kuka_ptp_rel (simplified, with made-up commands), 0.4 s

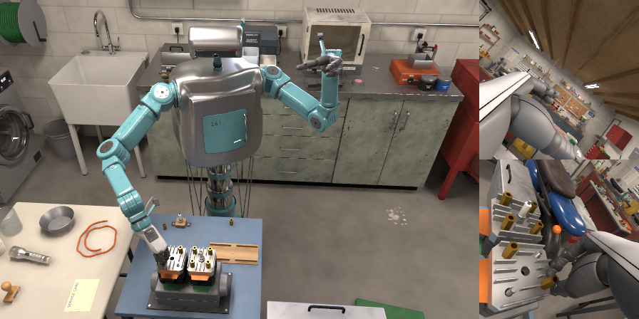R joints 56 53 -49 72 74 -55 -13, 584 -393 987, 0 0 -100, 94 35 0, 0, tips 7 39 125, 25 55 125, 7 45 69. L joints 75 22 -5 108 56 -69 85, 512 151 1552, 27 -96 5, -92 -28 -27, 96, tips 15 12 123, 21 -106 124, 4 -106 125. Torso joints 392. Base. Camera 1383 -418 2015, -73 28 -62, 36 93 0

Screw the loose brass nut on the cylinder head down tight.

R: PTP_REL {A1 -0.02, A2 0.03, A3 0.01, A4 0.06, A5 0.00, A6 0.00, A7 0.03}
R: GRIP(0.3)
R: SET_thumb({thumb_x 2.2, thumb_y -3.0, thumb_z 1.1})
R: SET_index({index_x -0.8, index_y 2.4, index_z 0.2})
